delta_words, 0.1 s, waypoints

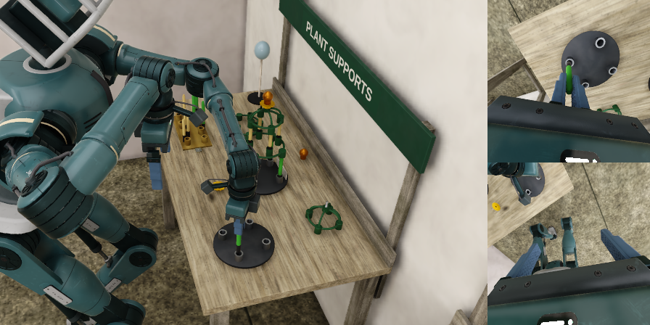R -142 680 829, 0 100 0, -1 0 -100, 110. L 27 966 933, 0 100 1, 27 0 96, 11. Base. Camera 1740, 2 63 78, 100 -4 0

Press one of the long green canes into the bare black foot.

R tipaway 0 L right 2 down 10 away 3 tipaway 0 close 11 B500499500
